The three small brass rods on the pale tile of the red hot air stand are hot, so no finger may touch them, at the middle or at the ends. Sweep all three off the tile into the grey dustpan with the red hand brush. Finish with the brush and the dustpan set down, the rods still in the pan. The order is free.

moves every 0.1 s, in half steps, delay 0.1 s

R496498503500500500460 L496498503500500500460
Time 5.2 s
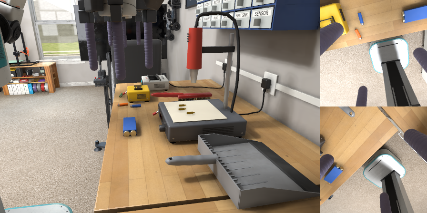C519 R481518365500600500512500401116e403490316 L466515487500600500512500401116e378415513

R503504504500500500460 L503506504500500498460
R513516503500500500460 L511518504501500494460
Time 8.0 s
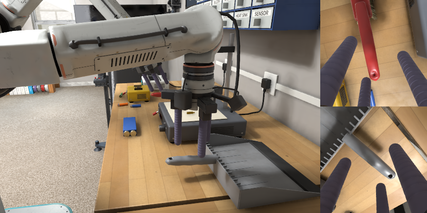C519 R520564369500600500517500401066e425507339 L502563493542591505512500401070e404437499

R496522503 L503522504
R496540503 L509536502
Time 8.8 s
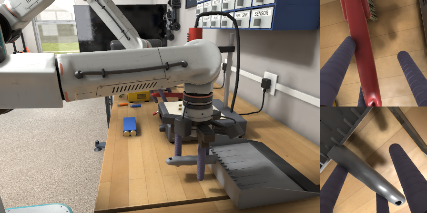C519 R520580369500600500517500401066e425514341 L507577494542591505512500401070e411447498

hold
L498498502
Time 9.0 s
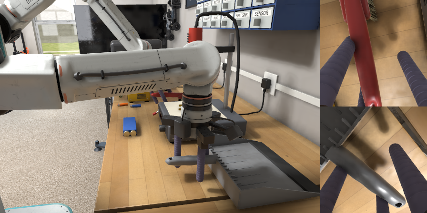C519 R520580369500600500517500401066e425515341 L507578494542591505512500401070e412448497

hold
R498496502500500500460 L496498503500500500460
R498496502500500500460 L496498503500500500460
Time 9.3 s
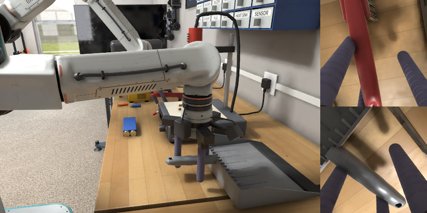C519 R520581369500600500517500401066e425515341 L507578494542591505512500401070e412448497

R496496503500500500460 L498498500500500500460
R496498501500500500460 L498498500500500500460
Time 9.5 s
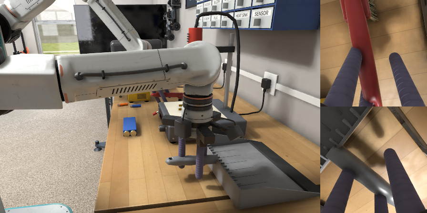C519 R520580369500600500517500401035e425515341 L507578494542591505512500401034e412448497

R498498500500500500490 L498498500500500500490
R498498500500500500490 L496498503500500500490
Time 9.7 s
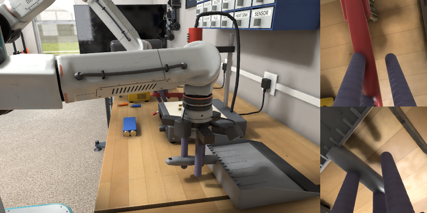C519 R520580369500600500517500401034e425515341 L507578494542591505512500401034e412448497

R496498503500500500490 L496498503500500500490
Le506506519
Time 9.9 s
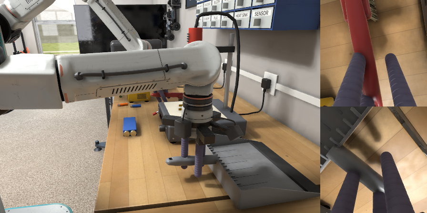C519 R520580369500600500517500401033e425515341 L507578494542591506512500401034e412448497

L498498500
Le508508529
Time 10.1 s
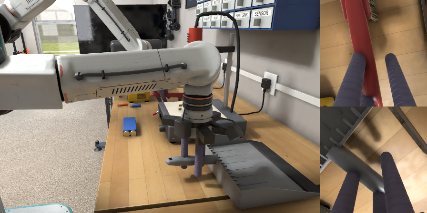C519 R520580369500600500517500401033e425515341 L507578494542591506512501401034e412448498

hold
R498498500 Le508510531
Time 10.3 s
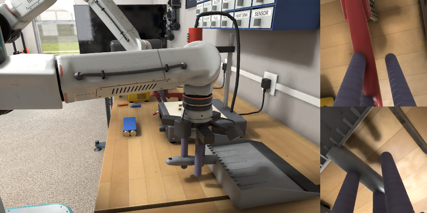C519 R520580369500600500517500401033e425515341 L507578494542591506513501401034e412448501

Le508510537
Le507510535
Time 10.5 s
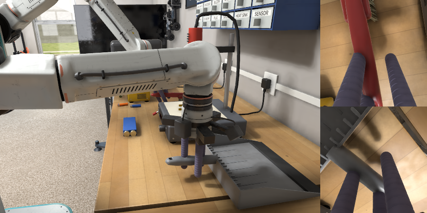C519 R520580369500600500517500401033e425515341 L507578494542591506513501401034e413448503

Le507512533
Le507512535
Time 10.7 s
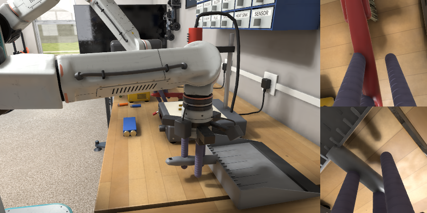C519 R520580369500600500517500401033e425515341 L507578494542591506512500401034e413449507

Re504508509 Le508514537
Le508516539
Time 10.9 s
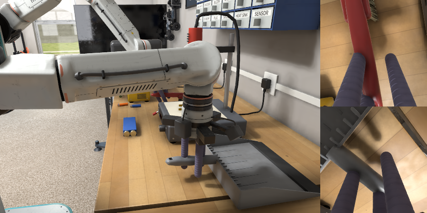C519 R520580369500600500517500401033e425515341 L507578494542591506513500401034e413449510

Le508518541
Le506520542
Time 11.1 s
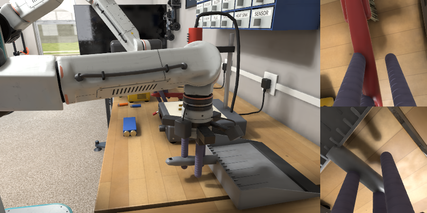C519 R520580369500600500517500401033e425516341 L507578494542591506512501401034e414450513

R496496503 Le506520542
R496486503 L496492501
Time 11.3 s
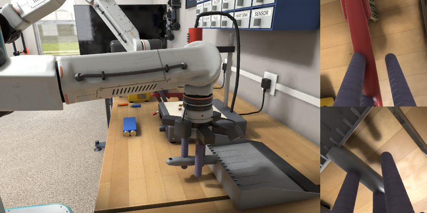C519 R520580369500600500517500401033e425516341 L507578494542591506512500401034e414451517

R498470500500498498500 L496488501
R500442498500492498500 L498480500
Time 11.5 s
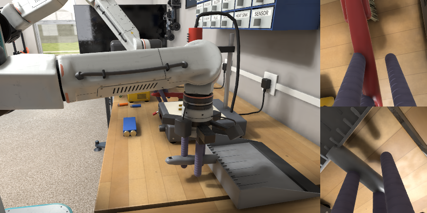C519 R520579369499600500517500401033e425515341 L507577494541591506512500401034e414452521

R499418494499484496500 L496472501
R500410490499478496500 L493466497
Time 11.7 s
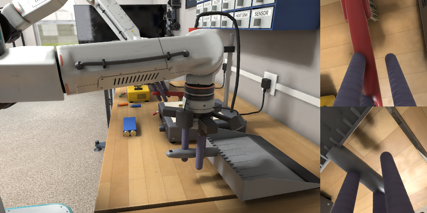C519 R520573369499600500521500402033e425512341 L507575494541591505512500401034e414451521

R500418488500474498500 L490464492499500496500
R503440487500470498500 L489464486
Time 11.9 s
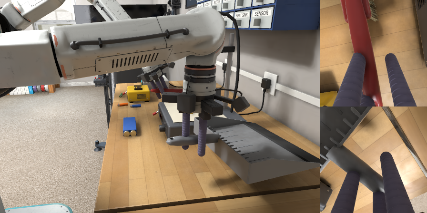C519 R520563367499600499531500405033e425507340 L507572493541591505512500401034e413449522

R505464485500466498500 L486466482e492490500
R503484485500466498500 L486466482e492490500
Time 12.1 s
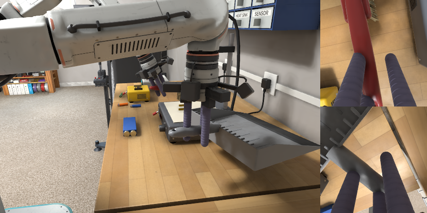C519 R521558365499600499543499410033e426503339 L505568491542591505512500401034e411446521

R503492487500468498500 L486464482
R503492485500468498500 L483464479
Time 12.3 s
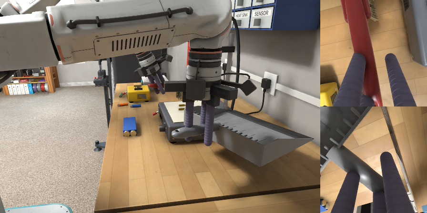C519 R521557364499600499555500416033e426502340 L504565489542591505513500401034e409444521

R503494485499466496500 L484466481
R501494484499466496500 L483470479
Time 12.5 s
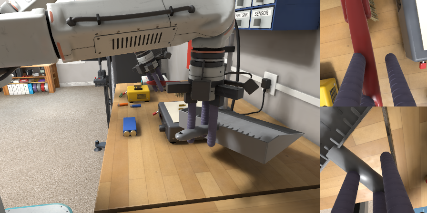C519 R522557362499600498565499424033e426501340 L503561487542591505513500401034e408442520

R501494485500466498500 L481476477
R503494485502466498500 L478484474
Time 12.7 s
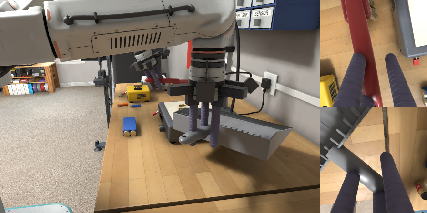C519 R522557360500600498575499434033e426500339 L501559484542591505512500401034e406439519

R503494485502468498500 L477490470
R503496485500468500500 L477494468
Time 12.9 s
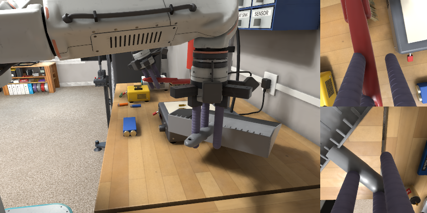C519 R523557358500600498583499445033e426499339 L499557481542591505513500401034e405437517

R503496485500466500500 L477494468
R503496485500466498500 L475494468e500498478
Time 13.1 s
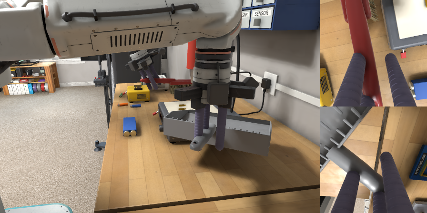C519 R524557356499600498590499456033e426498340 L496557477542591505513500401034e404436514

R501496485502466498500 L475494468e500498480
R502496487502466500500 L476494470
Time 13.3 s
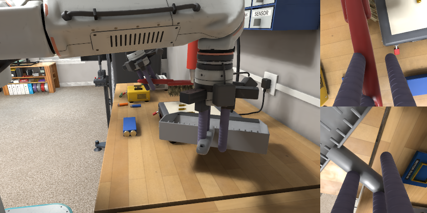C519 R524557354500600497595499469033e426498340 L494557473541591505513500401034e403435511

R503496485500466500500 L475494468
R503498485500466498500 L475496468
